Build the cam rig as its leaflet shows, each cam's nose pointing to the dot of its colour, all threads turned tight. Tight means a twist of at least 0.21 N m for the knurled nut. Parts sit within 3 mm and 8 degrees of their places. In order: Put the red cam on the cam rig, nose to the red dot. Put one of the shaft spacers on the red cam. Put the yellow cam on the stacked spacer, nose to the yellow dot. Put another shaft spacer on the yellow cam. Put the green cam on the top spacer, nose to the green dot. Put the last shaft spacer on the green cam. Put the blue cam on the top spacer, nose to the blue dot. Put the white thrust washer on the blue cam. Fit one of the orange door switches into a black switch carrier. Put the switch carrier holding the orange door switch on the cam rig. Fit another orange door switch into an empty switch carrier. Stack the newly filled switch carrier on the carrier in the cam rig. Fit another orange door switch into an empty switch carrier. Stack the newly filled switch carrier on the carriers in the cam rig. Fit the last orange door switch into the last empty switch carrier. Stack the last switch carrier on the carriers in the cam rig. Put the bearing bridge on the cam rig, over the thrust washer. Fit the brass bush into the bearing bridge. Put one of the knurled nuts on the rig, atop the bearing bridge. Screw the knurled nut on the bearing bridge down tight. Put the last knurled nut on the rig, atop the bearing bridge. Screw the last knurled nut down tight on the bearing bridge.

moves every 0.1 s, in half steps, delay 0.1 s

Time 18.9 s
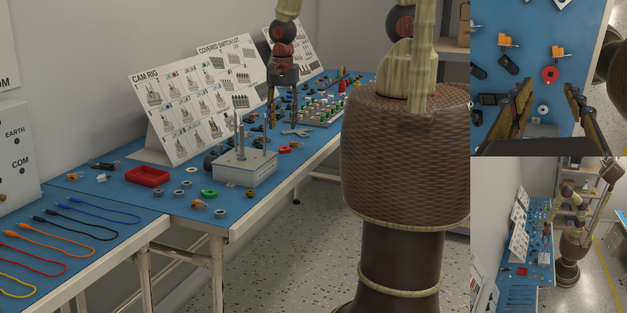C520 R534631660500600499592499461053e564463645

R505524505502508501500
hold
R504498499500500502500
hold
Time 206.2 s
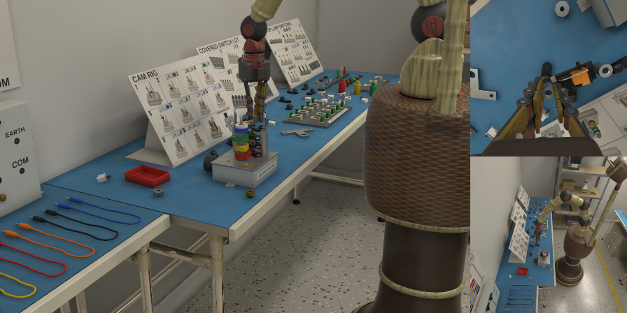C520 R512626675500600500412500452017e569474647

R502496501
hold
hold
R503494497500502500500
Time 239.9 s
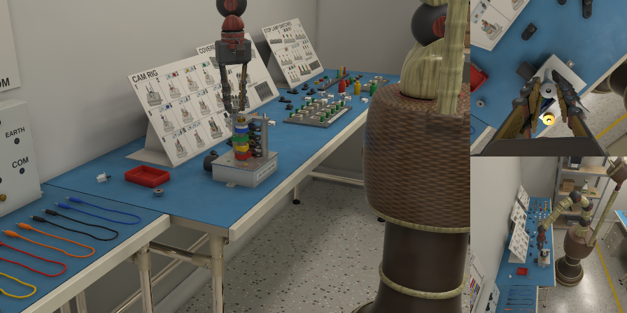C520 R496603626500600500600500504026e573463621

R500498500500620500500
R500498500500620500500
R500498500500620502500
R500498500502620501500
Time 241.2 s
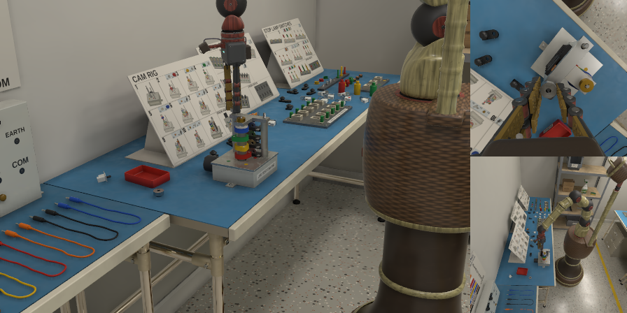C520 R496603626500600500522500402026e573463621

hold
hold
hold
hold
R504496501500500500510
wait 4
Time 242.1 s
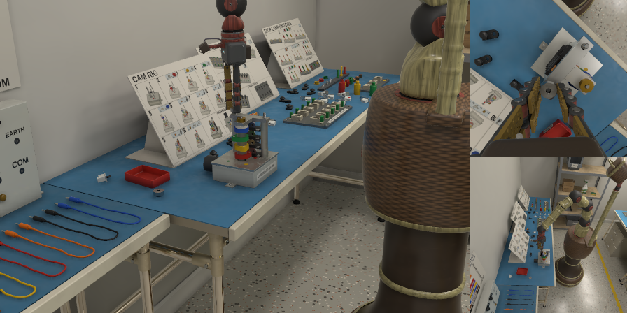C520 R496603626500600500522500402034e573463621

hold
hold
R500498502500470502500
R500498502500424502500
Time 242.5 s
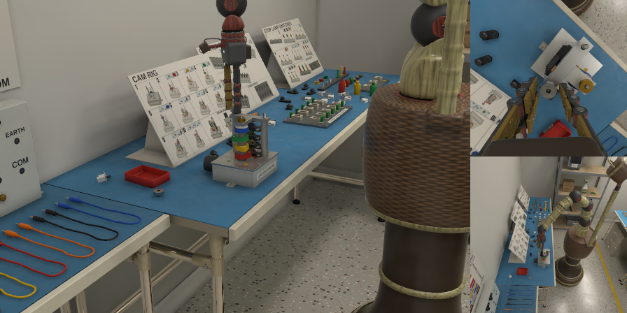C520 R496603626500600500528500404036e573463621

R500498500498390500500
R502498500498378500500
R502498501498376500500
R502496501500376500500
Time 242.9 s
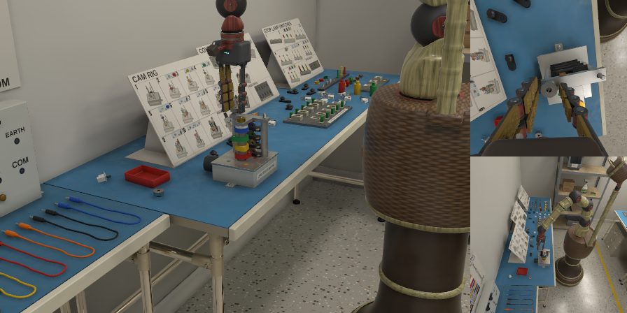C520 R495603626500600500589500455036e573463621

R502496501500376500500
R502496501498376500500
R504496501498376500500
R502496501498376500500
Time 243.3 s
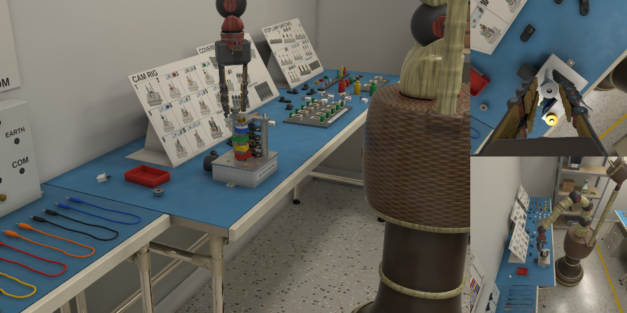C520 R495603626500600500592500540036e573463621

R502496501500376500500
R502498501500376500500
R502496501498376500500
R502496501498376500500
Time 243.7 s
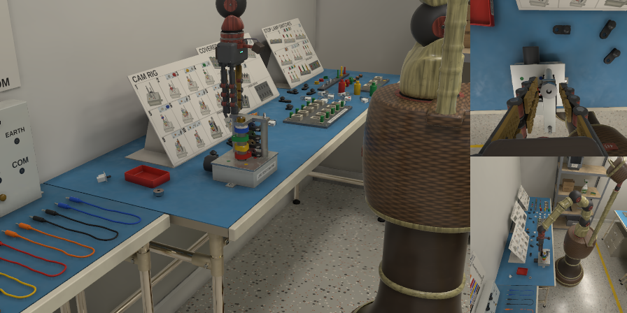C520 R495603626500600500527500596036e573463621

R502496501498376500500
R502498501500376500500
R502498501500376500500
R502496500498376500500
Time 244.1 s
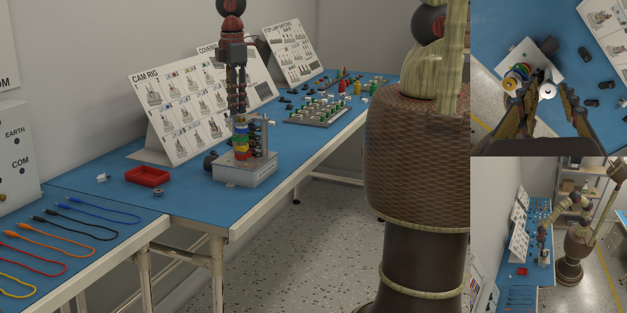C520 R495603626500600500443500582036e573463621

R502496500498376500500
R502496501498376500500
R504496501498376500500
R504496501499376502500
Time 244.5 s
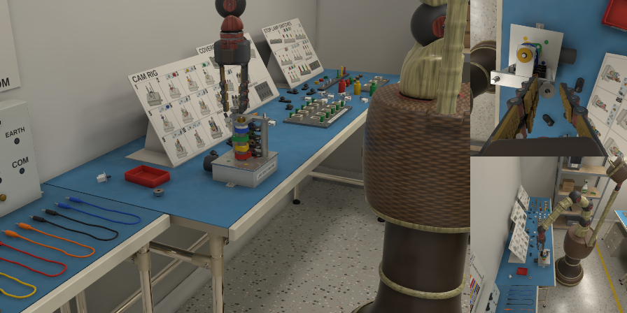C520 R495603626501600500400501509036e573463621

R504496501499376502500
R502498501500376500500
R502496501500376500500
R502496500498376500500
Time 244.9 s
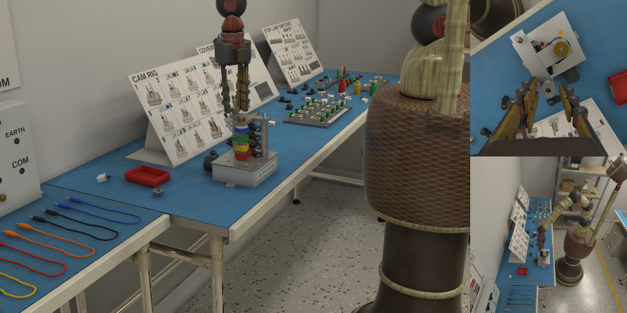C520 R495603626500600500430500429036e573463621

R502496500498404500500
R502498501500450500500
hold
R504496501
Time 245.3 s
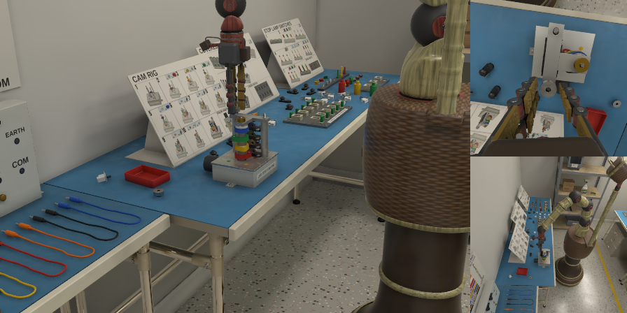C520 R495603626500600500467500406036e573463621

hold
R504496501498500500482
hold
hold
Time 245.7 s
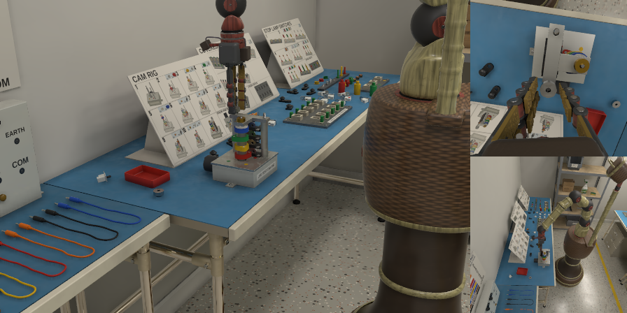C520 R495603626500600500467500406036e573463621

hold
hold
hold
hold
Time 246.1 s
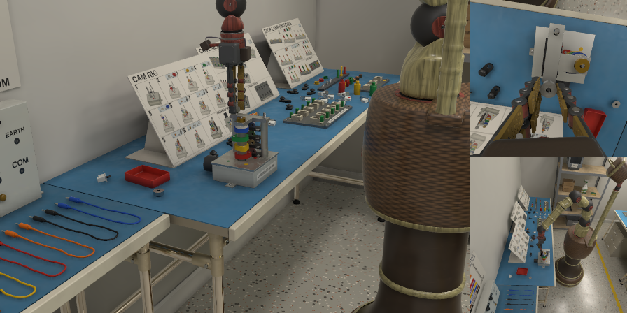C520 R495603626500600500467500406027e573463621

hold
hold
hold
R502496501502526501500
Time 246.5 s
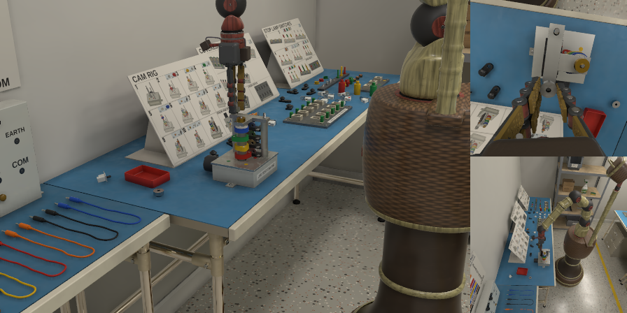C520 R495603626500600499467500406026e573463621

R502496501502574501500
R502496501502610500500
R502496501500622500500
R502496501500624500500
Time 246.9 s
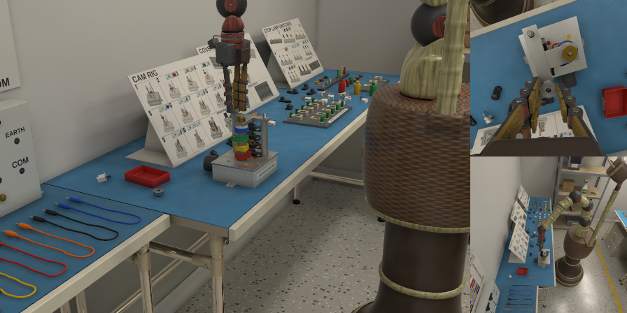C520 R495603626500600500416500445026e573463621

R502496500502624500500
R502496500502624500500
R502496500500624500500
R500496500500624500500
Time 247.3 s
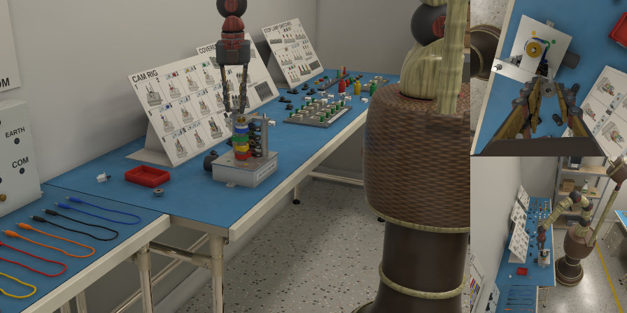C520 R495603626500600500404500529026e573463621

R500496500500624500500
R500496500500624500500
R500496500500624502500
R500496500500624502500
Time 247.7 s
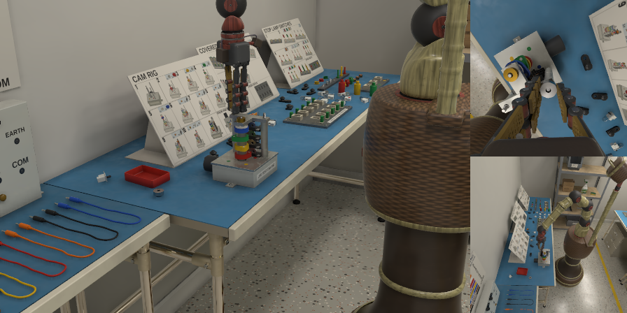C520 R496603626501600500461500592026e573463621

R500496500500624502500
R500496500502626501500
R500496500502626501500
R500496500502624501500
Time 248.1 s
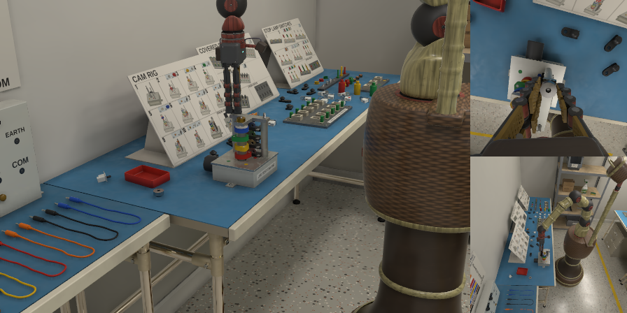C520 R496603626500600500547500588026e573463621

R500496502500624502500
R500496502500624500500
R500496502502624500500
R500496502502624500500
